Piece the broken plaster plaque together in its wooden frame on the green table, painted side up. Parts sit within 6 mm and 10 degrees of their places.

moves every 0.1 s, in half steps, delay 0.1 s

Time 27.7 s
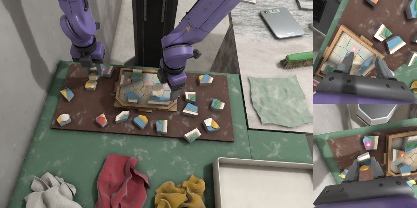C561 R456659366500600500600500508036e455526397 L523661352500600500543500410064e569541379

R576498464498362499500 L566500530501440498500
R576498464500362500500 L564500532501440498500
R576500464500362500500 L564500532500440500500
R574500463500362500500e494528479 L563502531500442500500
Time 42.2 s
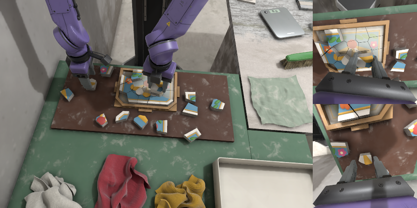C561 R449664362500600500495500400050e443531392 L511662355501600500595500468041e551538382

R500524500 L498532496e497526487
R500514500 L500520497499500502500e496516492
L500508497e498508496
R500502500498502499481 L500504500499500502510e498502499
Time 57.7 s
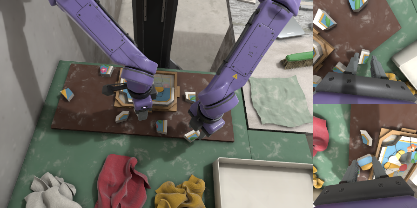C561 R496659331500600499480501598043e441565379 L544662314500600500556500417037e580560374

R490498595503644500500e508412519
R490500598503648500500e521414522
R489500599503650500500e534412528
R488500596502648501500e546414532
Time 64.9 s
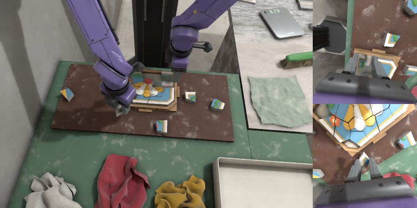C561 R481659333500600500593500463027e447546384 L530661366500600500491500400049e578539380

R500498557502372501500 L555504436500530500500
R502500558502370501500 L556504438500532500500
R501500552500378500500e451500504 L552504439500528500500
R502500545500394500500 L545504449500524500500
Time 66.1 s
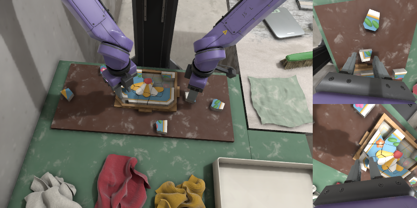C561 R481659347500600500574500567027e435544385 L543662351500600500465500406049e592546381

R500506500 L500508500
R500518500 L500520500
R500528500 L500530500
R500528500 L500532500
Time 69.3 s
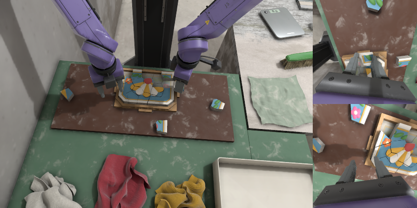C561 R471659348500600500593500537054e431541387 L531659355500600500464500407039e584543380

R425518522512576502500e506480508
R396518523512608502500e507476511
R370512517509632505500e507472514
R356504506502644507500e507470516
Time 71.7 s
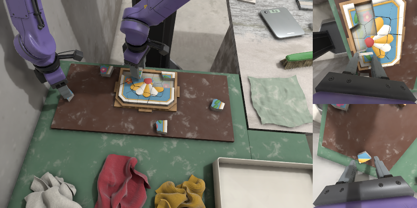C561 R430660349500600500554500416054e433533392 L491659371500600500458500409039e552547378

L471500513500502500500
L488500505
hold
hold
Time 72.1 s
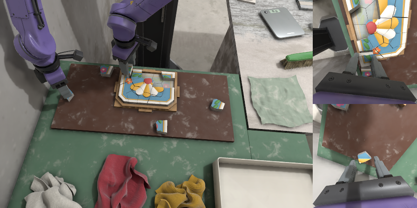C561 R430660349500600500554500416054e433533392 L484659374500600500457500410039e546548379

hold
L501512498
L503524500500498500500
L503528500
L503522497
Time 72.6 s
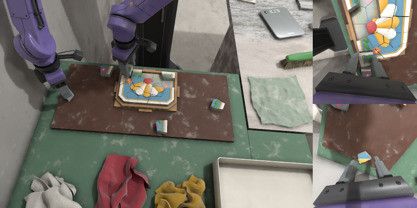C561 R430660349500600500554500416054e433533392 L484660374500600500457500410039e546549379

L503514497
L501510498
hold
L500502500500500500510
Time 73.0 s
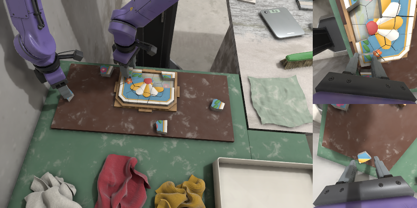C561 R430660349500600500554500416054e433533392 L484663373500600500457500410039e545551379

L500500500500500500506
hold
hold
L500498500
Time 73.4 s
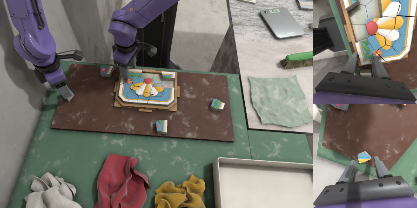C561 R430660349500600500554500416054e433533392 L484664373500600500457500410045e545551378

L500492500
L501484498
L507484488
L517488473500498500500
L532494446500494500500e540506486
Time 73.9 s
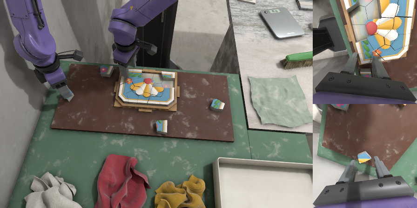C561 R430660349500600500554500416054e433533392 L484662373500600500457500410045e546550379

L546498421500490500509e551512482
L562502399500488500500e562520478
L572502383500486500500e566524479
L578504373500486500500
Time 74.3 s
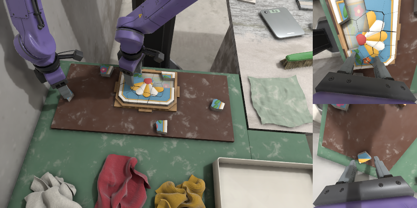C561 R430660349500600500554500416054e433533392 L492661360500600500462500408054e556552375

L578504370500486500500
L579504368498486499500
L578504370498486499500
L573502382498486499500
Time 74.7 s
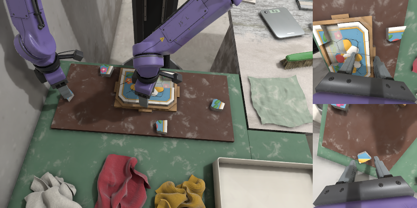C561 R430660349500600500554500416054e433533392 L504662341500600501468501405054e563557373

L564502397499488502500e525540492
L546502424499490502500e516536493
L531500450
L516500474
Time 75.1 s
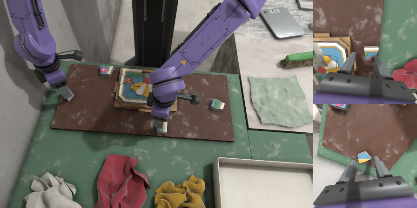C561 R430660349500600500554500416054e433533392 L515662324500600501475501403054e567563372

hold
hold
hold
L500510500
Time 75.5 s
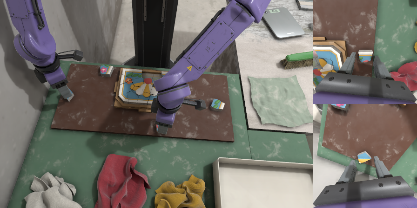C561 R430660349500600500554500416054e433533392 L517662320500600500477500403054e568565372

L498522499
L500530500
L500530500
L500522500
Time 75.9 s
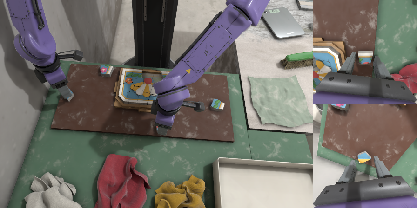C561 R430660349500600500554500416054e433533392 L517666320500600500477500403054e567566372

L500514500
L500508500
L500502500498500499481
hold
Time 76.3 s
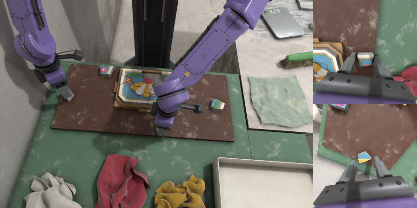C561 R430660349500600500554500416054e433533392 L517668320500600500477500403044e566568372

L500500500
hold
L500496500
L500480500
L500462503500498500500
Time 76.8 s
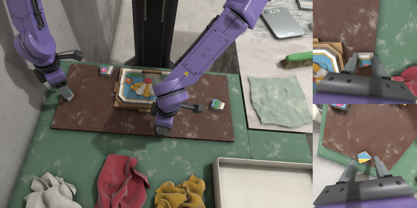C561 R430660349500600500554500416054e433533392 L517668320500600499477500403043e566568372

L497450516500486500500
L491450536502470501500
L483462569502444501500e505436509
L474476598503420500500
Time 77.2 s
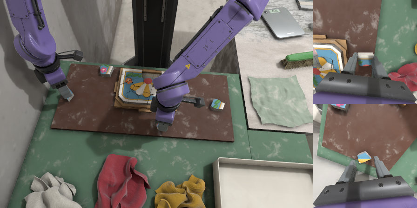C561 R430660349500600500554500416054e433533392 L516662322500600499483499401043e567562372

L464488629501396498500
L460494650501378498500
L459498663501366498500
L461500664503364500500e398406564
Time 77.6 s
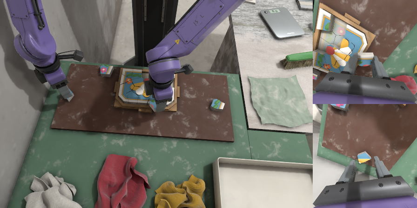C561 R430660349500600501554500416054e433533392 L510658340500600499534499406043e563548376

L467500651503374500500e396422570
L472502632503390500500e406440570
L480502597500418500500e434462552
L486502564500444500500e462480531
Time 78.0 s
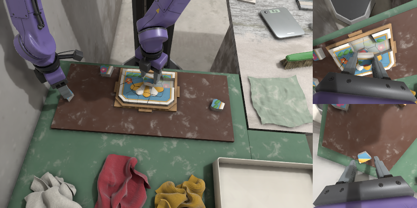C561 R430660349500600500554500416054e433533392 L504658365500600500588500452043e546534387

L493500533500470500500e487492513
L496500515
hold
hold
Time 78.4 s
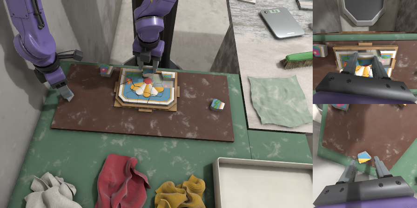C561 R430660349500600500554500416054e433533392 L502659374500600500597500475043e541531391

hold
R499522502 L500510500
R500542500 L500522500e497518487
R500550500 L498528499e497524485
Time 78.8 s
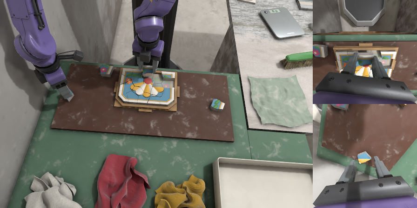C561 R430661349500600500554500416054e433533391 L502659374500600500597500475043e541531391

R500542500 L498526499e500522484
R500528500 L498518499e500518487
L497510500e503512490
R502506501 L497506500
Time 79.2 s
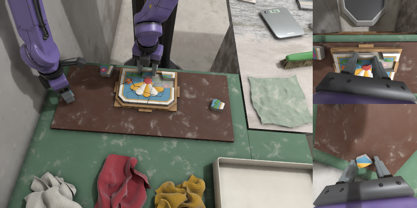C561 R430668349500600501554500416054e433538388 L502663374500600500597500475043e540535388

R500502500499500502481 L498502499500500500510
L500502500500500500506
L500500500
hold
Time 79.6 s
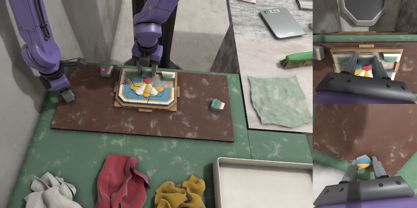C561 R430669349500600500554500416043e433539388 L501664373500600500597500475043e541536387

hold
hold
R500498500 L500498500
R500480500 L500490500
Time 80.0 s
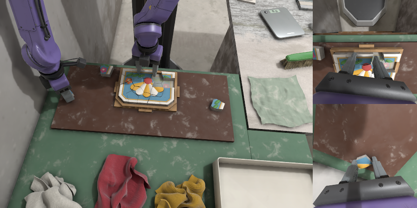C561 R430669349500600500554500416043e433539388 L501664373500600500597500475049e541536387

R503460500 L503484500500498500500
R516448503500496500500 L512482495500490500500
R536448506500490500500 L529488487500478500500
R571462511500480500500 L554494475500460500500
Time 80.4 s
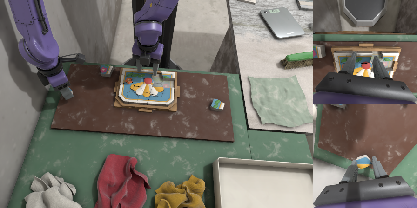C561 R431663350500600500555500416043e434535390 L502662373500600500598500478049e542535388

R601476513500472500500 L579498461500442500500
R633488518500464500500 L603500450500426500500
R654494520500460500500 L619500440500412500500
R666498522501456498500 L629502437500406500500
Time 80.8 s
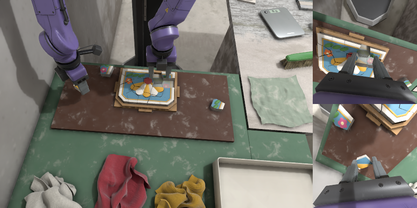C561 R448659352500600499567500426043e442530392 L515661367500600500599500511049e547532387

R670500523501454498500 L633502436500402500500e572496484
R672500524501454498500 L633502436500402500500
R672500524501454498500e576514508 L633502436500402500500
R673500523500454500500e556522502 L633502436498402499500
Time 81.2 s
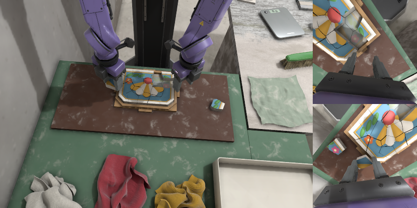C561 R475659356500600500584500446043e459530394 L537662357499600501579500561049e558531385

R669500524500456500500e536530491 L630504439498402499500
R654500520498460499500e524536483 L619504443500410497500
R634500517500464497500e514538480 L603502450501422498500
R599500511500474497500e508534484 L577500462500444500500
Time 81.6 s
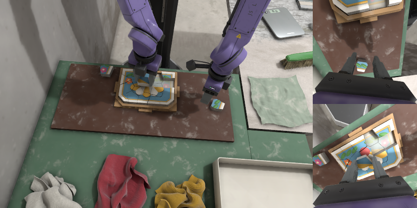C561 R502659360499600500595501468043e467534394 L558662347500600500536500593049e569532384

R566498508500482497500e505526488 L552500475500462500500
R535498505e501514493 L526500487
hold
L501500498498498499500
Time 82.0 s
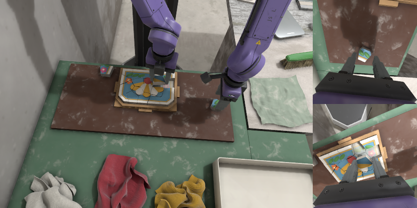C561 R513659361500600500597500478043e468539391 L566662343499600500515500599049e574534383

L500500500
hold
hold
R499514502e498512493 L502512501
R500524500e494524485 L502526501
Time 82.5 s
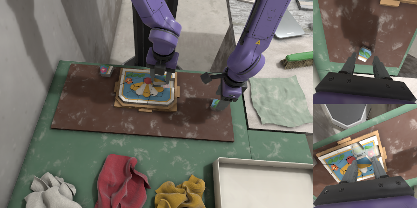C561 R513659361501600500597499478043e468539391 L566662343500600500514500599049e574534383

R498528499e491528482 L502534501
R498522496e490524484 L500530500
R495516496e489518488 L500522500
R495510496e488514490 L500514500
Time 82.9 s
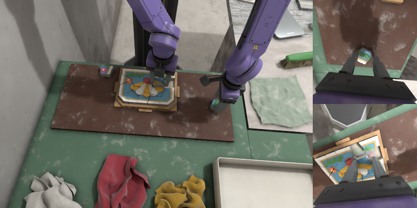C561 R513662361500600500598500478043e467543389 L567667343500600500514500599049e574537381

Re491510492
R498502499500500500510 L498502499500500500481
R500500500502500501506 L498500499
hold
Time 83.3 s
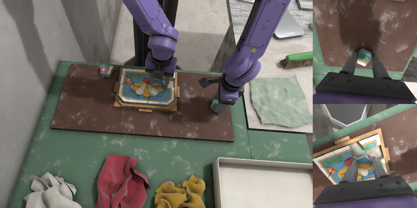C561 R513664361500600500597500478048e465545387 L567669343500600500514500599040e574539380

hold
L500496500
R499492502 L500480500
R499484502e487492500 L499460502500502500500
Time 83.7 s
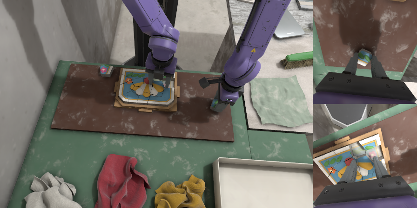C561 R513664361500600500598500478049e465545387 L567669343500600500514500599039e573539380

R495484503e480492499 L495448503500514500500
R488488505e477494497 L487448510500530500500
R475494508e476490498 L476462514500556500500
R467496512500500500507e474486500 L464476519501580498500
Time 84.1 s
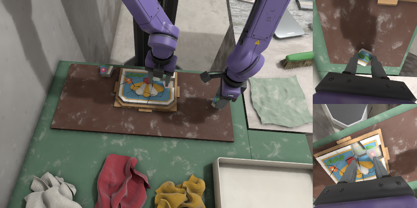C561 R512662361500600500598500478049e463544387 L566662343500600500521501598039e574533383

R456500516e472480503 L453490523501606498500
R449500518e472478506 L443494528500622500500
R442500520e471476507 L439498530500632500500
R441500522500502500500e471476507 L438498532502636501500
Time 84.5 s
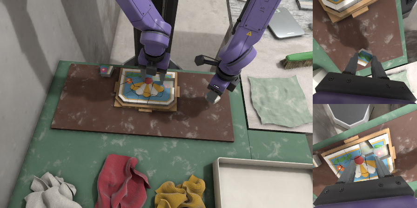C561 R506661363500600500598500478056e458541387 L559659347500600500568500574039e575531385

R442500520e471478507 L439500530502638501500
R442502520e474480507 L439500530502638501500
R442502520e474480507 L439500530499638502500
R444502521e475480508 L438500532499638502500
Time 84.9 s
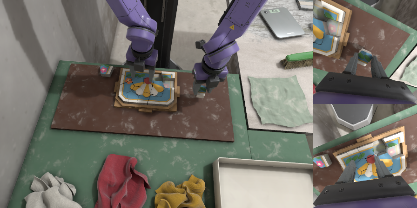C561 R496661366500600500597500477056e454537389 L549659351500600500600500505039e578532385

R443502523e475482508 L438498532499638502500
R441502522e474482510 L438500532500638500500
R442502520e474484510 L439500533500638500500
R442500520e474484510 L438500532500638500500
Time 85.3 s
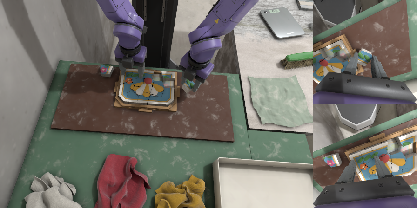C561 R485662370500600500597500477056e448533390 L537659357500600500567500426039e580537382

R442500520500502500500e476484511 L439498530500638500500
R442500520e477484509 L439498530499638502500
R442502520e477486509 L439500530499638502500
R444502521e477486509 L439500530499638502500
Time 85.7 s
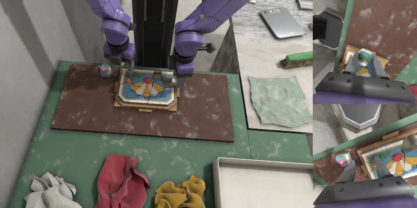C561 R476662373500600500597500476056e444531392 L527658362500600500494500400039e581542379

R443502523e478488511 L438500532500638500500
R444500521e478488511 L439500530500636500500
R448500519e480490509 L445500530500624500500
R453502516e484492507 L451500525500608500500
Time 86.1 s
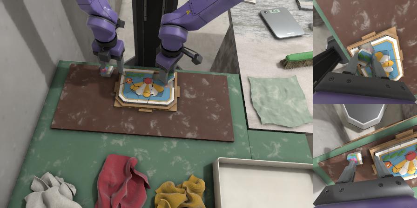C561 R468662376500600500597500476056e441529393 L518659366500600500433500426039e579547377

R466502511e488494505 L464500519500580500500
R478500508e492496504 L477500512502554501500
Re496498502 L489500507502530501500
hold
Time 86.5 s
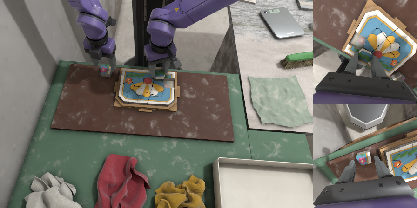C561 R461662378500600500597500476056e439528394 L511659370500600500405500470039e577551375

hold
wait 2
R500502500 L499502502
R500508500 L499506502
R500512500 L499510502
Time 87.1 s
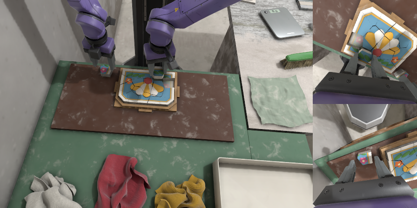C561 R461662378500600500597500476056e439528394 L511659370500600500403500475039e577552375

R500514500 L500514500
R500514500 L500514500
R500514500 L500514500
R499516502 L500512500
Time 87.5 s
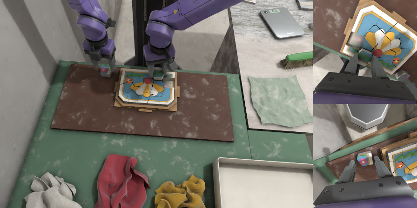C561 R461665378500600500597500476056e441530393 L511661370500600500403500475039e576553375

R499516502 L500510500
R500516500 L500508500
R500514500 L500508500
R500512500 L500508500
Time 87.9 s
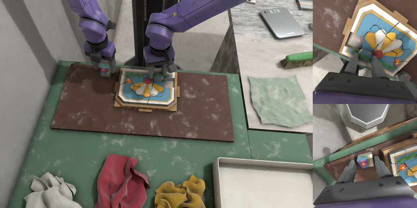C561 R461667378500600500597500476056e443531392 L511662370500600500403500475039e575554374

R500508500 L500506500
R500504500499502502500
hold
hold
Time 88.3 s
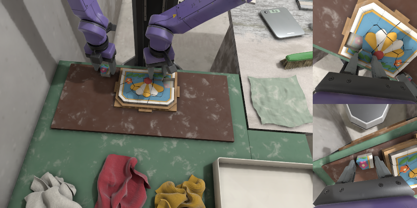C561 R461669378500600500597500476056e445532391 L511664370500600500403500475039e575555374

R500500500500500500500 L500500500
hold
hold
R500500500500500500481 L500500500498500499510
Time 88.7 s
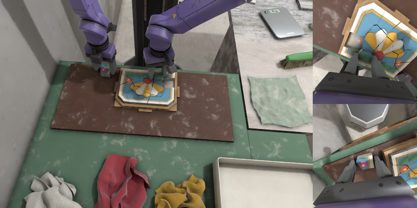C561 R461669378500600500597500476056e446532391 L511664370500600500403500475039e575555374

R500496500 L500498500498500499506
R500478500e470486512 L500492500
R503460500e452474520 L500484500
R513448497e450468526 L509480495500488500500
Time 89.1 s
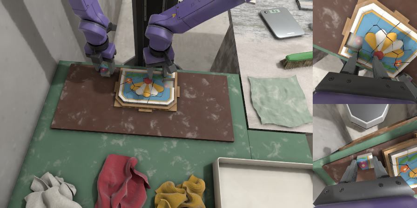C561 R461668378500600500597500476046e445532391 L511663370500600500403500475045e575554374

R526448493500498500500e465472523 L523478488500472500500
R550462487500494500500 L544474474500446500500
R573476480500492500500 L564470462500420500540e549464519
R597488473501492498500 L583462449500396500540e562456528
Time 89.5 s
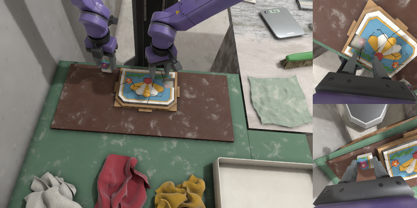C561 R465660377500600500597500477046e440527395 L515659368500600500409500458045e580549376

R611494472501490498500 L595458444500378500540e567452535
R621498470501490498500 L602456439500368500500e565450540
R623498469500488500500 L606454437500364500500e560450544
R625500468498490499500 L606454437500364500500e554454544
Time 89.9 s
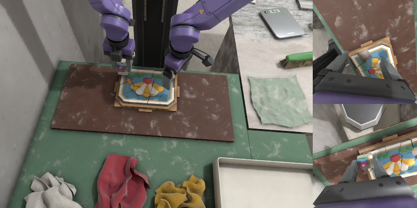C561 R481659373500600500598500482046e445530392 L528653360500600500448500415094e588544381

R626498469498490499500 L606454437501364498500e547456544
R626500469498490499500 L606454437501364498500e538460542
R623498469498488499500 L604454436501366498500e528462538
R612500470498490499500 L597458442500378500500e521468535
